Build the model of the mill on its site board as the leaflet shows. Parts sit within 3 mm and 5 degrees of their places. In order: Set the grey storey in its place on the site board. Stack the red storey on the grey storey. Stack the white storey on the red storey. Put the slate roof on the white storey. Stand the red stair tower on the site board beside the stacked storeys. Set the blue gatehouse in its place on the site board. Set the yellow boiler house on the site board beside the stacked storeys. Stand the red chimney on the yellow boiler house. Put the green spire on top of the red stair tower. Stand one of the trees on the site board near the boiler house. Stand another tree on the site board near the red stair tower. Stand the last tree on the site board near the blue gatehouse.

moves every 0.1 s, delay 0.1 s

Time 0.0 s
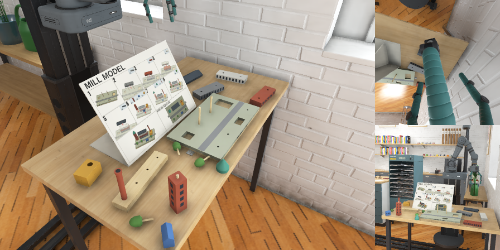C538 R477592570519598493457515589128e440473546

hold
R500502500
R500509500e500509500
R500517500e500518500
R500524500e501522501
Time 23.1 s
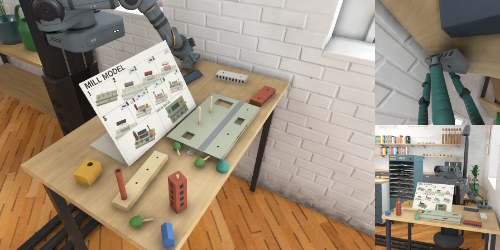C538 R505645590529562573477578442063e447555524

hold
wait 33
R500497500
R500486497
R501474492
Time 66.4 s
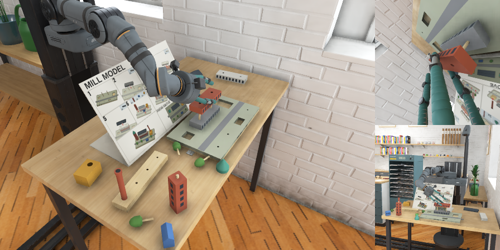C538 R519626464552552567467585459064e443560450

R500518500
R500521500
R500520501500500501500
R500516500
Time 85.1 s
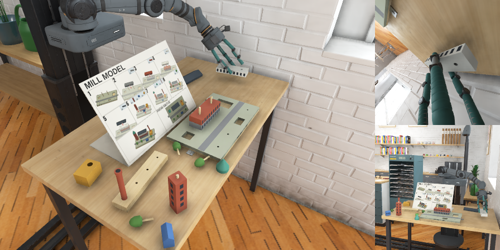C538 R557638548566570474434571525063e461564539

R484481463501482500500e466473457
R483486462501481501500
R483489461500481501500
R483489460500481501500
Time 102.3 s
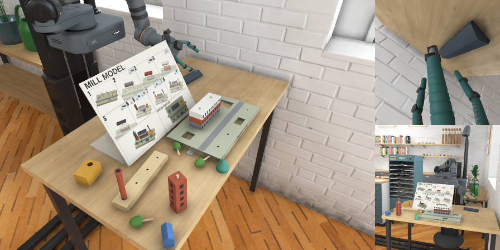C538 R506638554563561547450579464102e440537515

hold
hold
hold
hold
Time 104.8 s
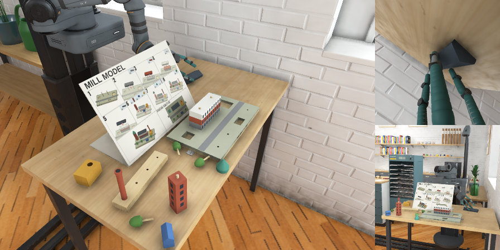C538 R504650552565561544449579466069e441548517

hold
hold
hold
hold
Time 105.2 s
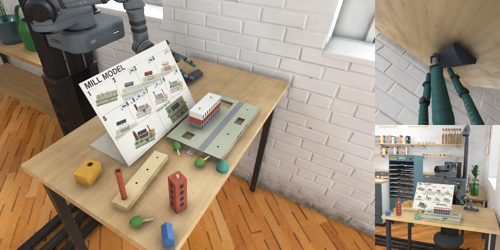C538 R504649552566561545449579467060e441547516

R499503502
R499496502
R499491502
R501489501
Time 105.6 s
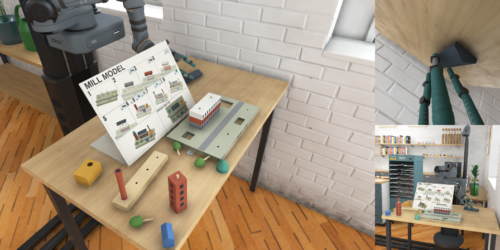C538 R503647552565562544449579466058e440545517

R500492500
R500496500
hold
hold
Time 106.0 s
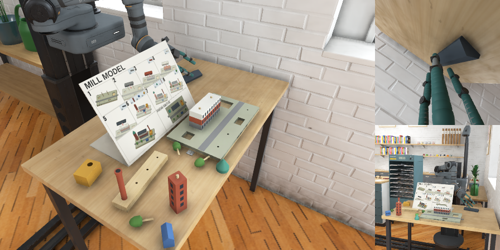C538 R503645552565562544449579465058e440543517

hold
R498491502500502500540
R497484504500503500540e499483508
R497485505500503500540e500484508
R499491504500503500539e501490508
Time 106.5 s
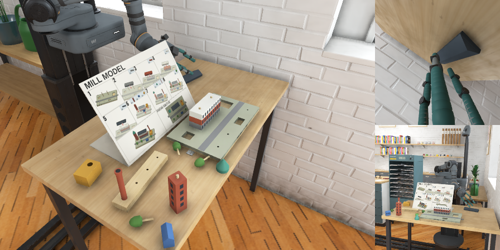C538 R502640554567561542448579467067e439537519

Re498496504
R500498501
hold
hold
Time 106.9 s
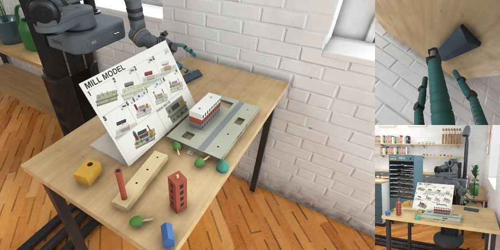C538 R502639554568561541448579468101e439536520

hold
hold
hold
R502509502500500500497
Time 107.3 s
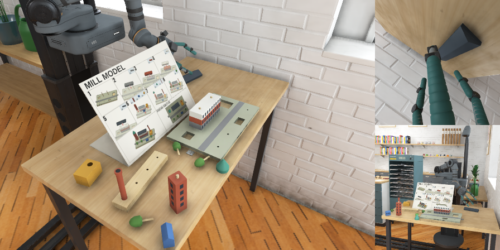C538 R502639554568562541447579468102e439536520

R504519503500500500489
R507522504
R509520505500500500494
R508516505
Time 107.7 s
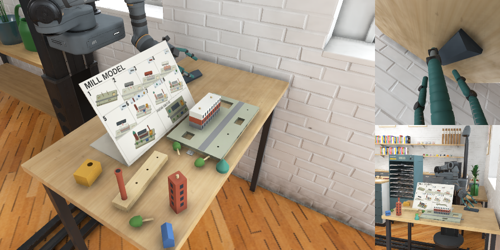C538 R505647556567562541447579468088e443544522

R505511503500500500491
R501506501
R499502499500500500486
R498501499
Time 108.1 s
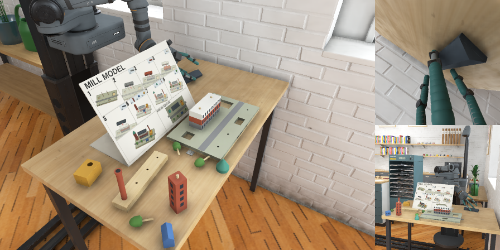C538 R506651557567561541448579468075e444548523

R498501499
R498501499
hold
hold
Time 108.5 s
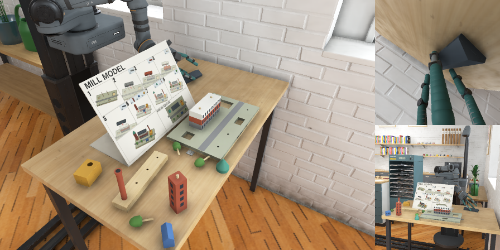C538 R506651556567561541448579468072e444548523

R500501500500500501487
hold
R500501500500500500500
hold
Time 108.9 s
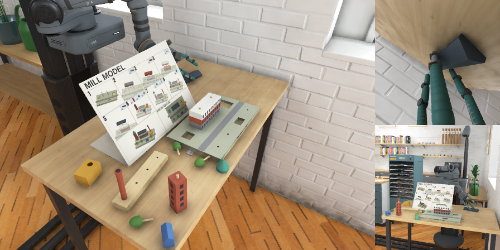C538 R506651556567562541447579468071e444547523

hold
hold
hold
hold
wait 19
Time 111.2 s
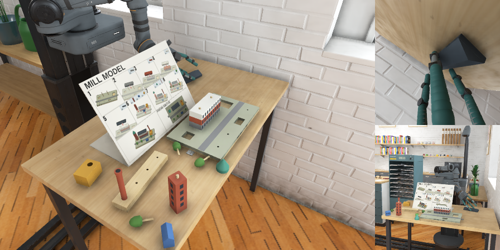C538 R506651556567562541448579468070e444548523

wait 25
R500500500
R500494500
R500488500
R501487501
R501489501
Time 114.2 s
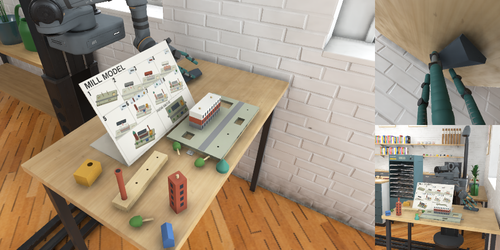C538 R505647556567562541447579468070e443544522

R501494500
R500498500
hold
hold
hold
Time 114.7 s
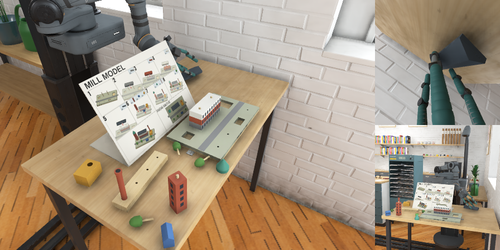C538 R506646556567562541447579468070e443543522

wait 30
R500487498
R501472496
R501460494
R502453491500499500500
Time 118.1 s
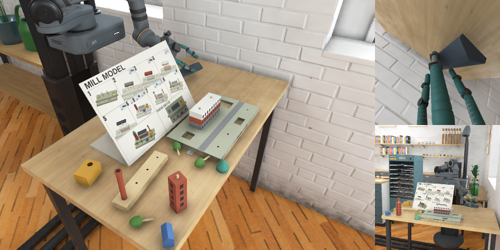C538 R506635555567562541447579468070e440533520

R503449487
R503448484500498500500
R504450479
R505452475500498500500
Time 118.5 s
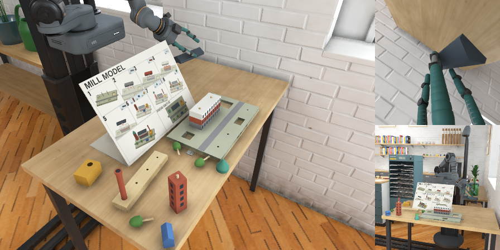C538 R507613548566562542448579467070e431515512

R507456469500497500500
R508460464500497500500
R509464460500497499500
R510469457500497499500
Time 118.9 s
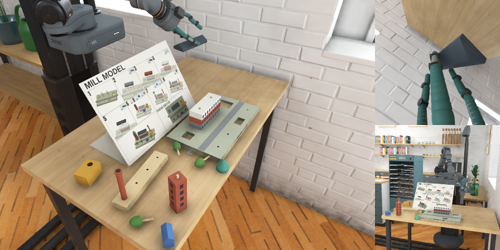C538 R510595533565562545450579464070e426503500

R510479453500497500500
R510491450500496500500
R509507450500496500500
R508521452500497500500
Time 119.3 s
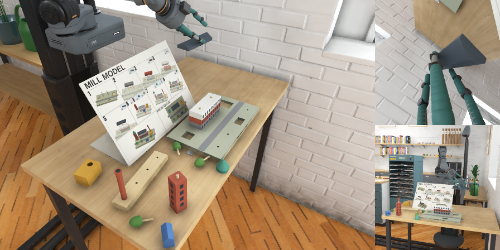C538 R514591513561562549452579462070e428503488

R509527454500497499500
R509528454499497499500
R508528454499497499500
R508528455499497500500
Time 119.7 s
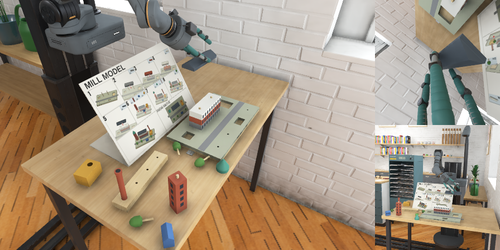C538 R517603492559561553455579459070e438516473

R508528455499497500500
R508528456499498500500
R507528461499498499500
R506527469
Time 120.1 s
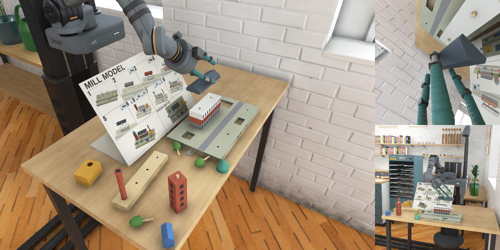C538 R520615474556561556457579457070e444531460

R504524480500499500500
R503519489
R502510496
R500503499
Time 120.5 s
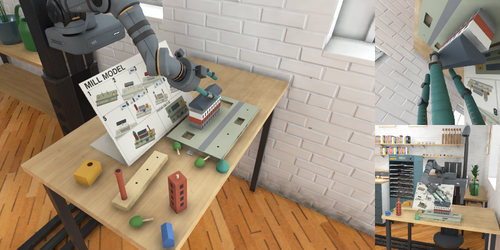C538 R522624468556561557457579456070e447540455

hold
hold
hold
hold
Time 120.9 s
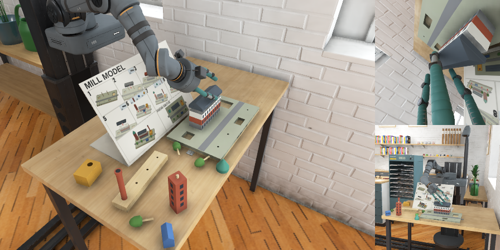C538 R522624468556561556457579456070e447540455

hold
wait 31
R500504500
R499508500
R499508500
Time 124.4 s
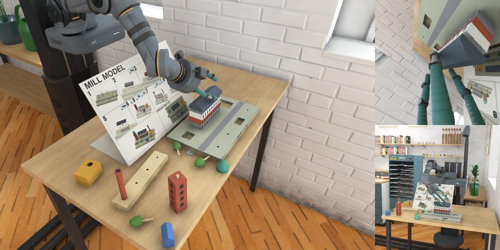C538 R522625468556561556457579456070e447541455

R500505500
R500504500499500500500
R500504500
hold
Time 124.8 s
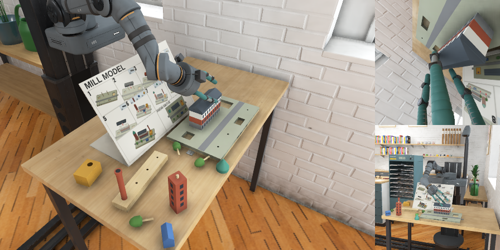C538 R522628468556561556457579456070e447542455

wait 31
R501500501500500500511
R501499501
hold
hold
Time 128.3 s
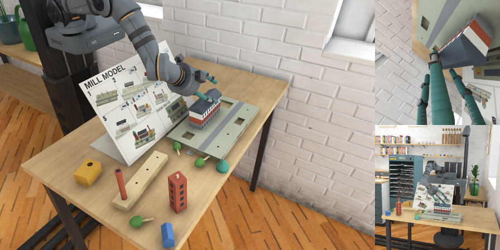C538 R522627468556561556457579456080e447542455

hold
R500489500
R500478500
R500476500
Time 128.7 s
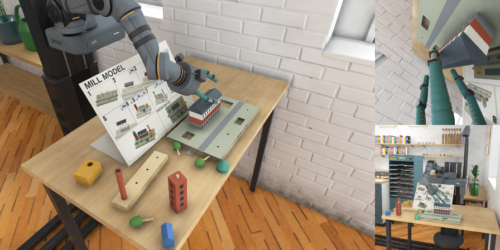C538 R522624468556561556458579456081e446539456

R500482500
R501490500
hold
hold
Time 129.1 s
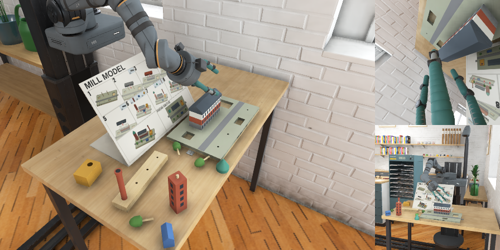C538 R522618468556562556457579456081e446535457

hold
hold
B500496500
B500489500
R499500499 B500480500
